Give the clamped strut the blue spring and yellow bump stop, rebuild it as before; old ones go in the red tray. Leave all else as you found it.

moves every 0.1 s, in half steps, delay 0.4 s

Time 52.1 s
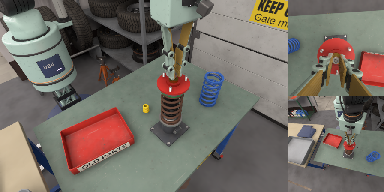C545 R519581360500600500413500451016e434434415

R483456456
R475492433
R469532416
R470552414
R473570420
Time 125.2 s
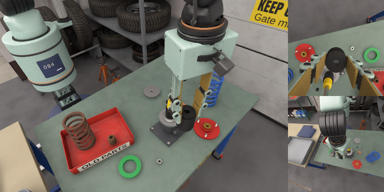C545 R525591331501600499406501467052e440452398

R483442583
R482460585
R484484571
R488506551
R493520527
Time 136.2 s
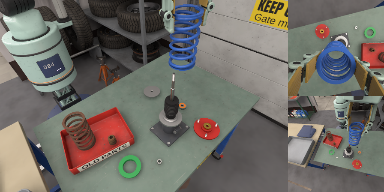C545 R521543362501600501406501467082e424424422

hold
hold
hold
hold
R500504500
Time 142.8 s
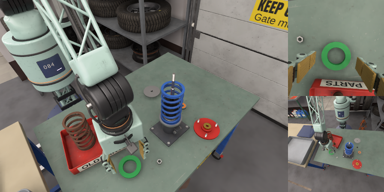C545 R476649318500600500410500457106e430469370

R500536500
R500540500
R500530500
R500520500
hold
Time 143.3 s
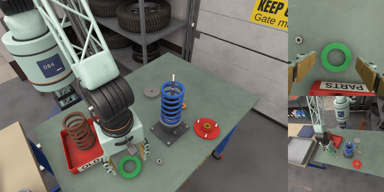C545 R476653317500600500410500457106e431472369

hold
hold
R500500500500500500474
hold
hold
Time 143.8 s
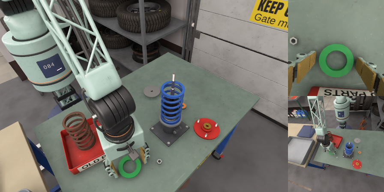C545 R476658317500600500410500457106e432476368

hold
hold
hold
hold
R500500500500500500504
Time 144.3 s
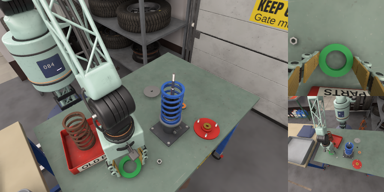C545 R476658317500600500410500457087e432476368

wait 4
R500486500
R500470500
R500442500
R502422500
R504402504
R505396507
R509396509
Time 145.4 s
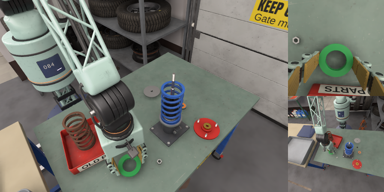C545 R476652317501600499410500457087e431471370

R513396512
R516400516
R520400520
R527402525
R533404530
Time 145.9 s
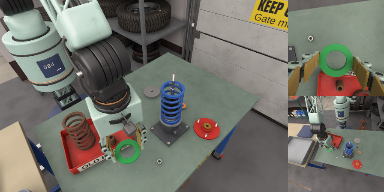C545 R478624319501600499410500457087e424452380

R538410537
R541414543
R551422550
R556430553
R562438557
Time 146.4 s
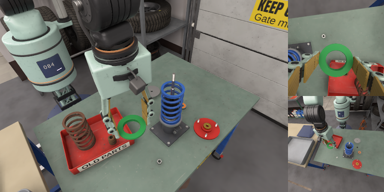C545 R485597327500600499410500457087e421438393

R563446562
R565452564
R567456566
R567466564
R560482559
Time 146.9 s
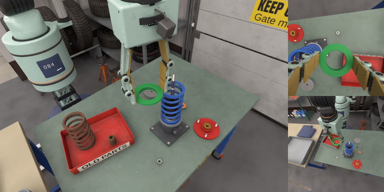C545 R501579342500600499410499457087e424431407

R545506543
R529524527
R513530512
R504522504
hold
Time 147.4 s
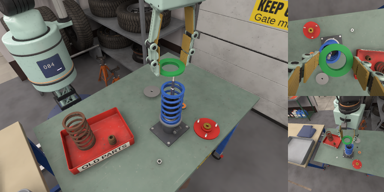C545 R517572358499600499410499457087e431431416

R500504500
hold
hold
R500508500
R500518502
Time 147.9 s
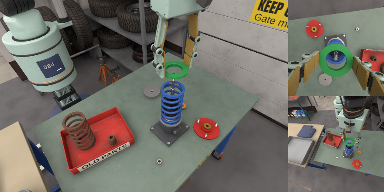C545 R519576360500600500410500457087e433433416

R500538502
R500552500
R500562498
R500558500
R500548502
R500534500
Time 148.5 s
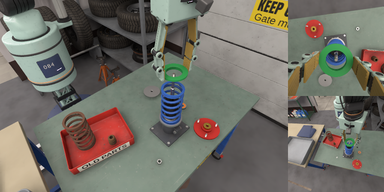C545 R519582360500600500410500457087e435436414

R500520500
R500516500
hold
hold
R500502500
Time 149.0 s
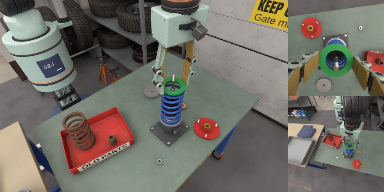C545 R519595360500600500410500457087e439441412

hold
hold
hold
R500502500500500500519
hold
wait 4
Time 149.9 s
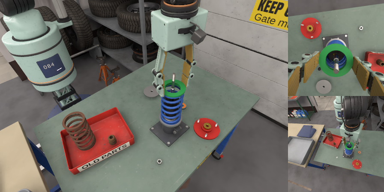C545 R519597360500600500410500457092e440442411

R500492500
R500478500
R498460504
R494446513500502500500
R490458531500504500500
R484492555500504500500
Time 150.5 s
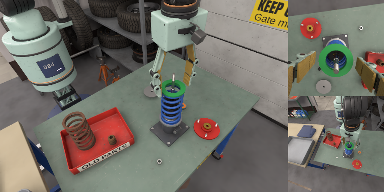C545 R519596360500600500410500457106e439440412

R480530572502504502504
R477552582502506502500
R477566580
R475574578502504500500
R477576576502504500500
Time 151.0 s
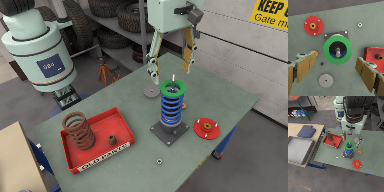C545 R516589369501600500409501459106e435433419

R478578574502504500500
R480578572502504500500
R478578570
R478578570502502500500
R478580570502504500500
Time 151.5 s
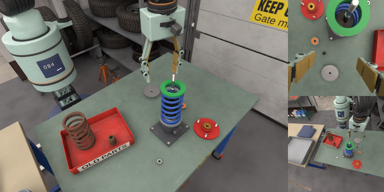C545 R510608390501600499407500463110e441435426

R480582568502504500500
R481582564502504500500
R484576555
R487566541500502500500
R493550523
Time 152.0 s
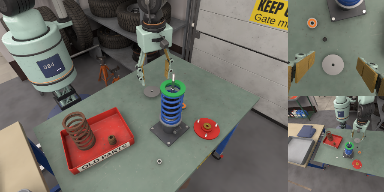C545 R504630409500600500406500467110e452443432

R497534510
R498518502
R500506500
hold
hold
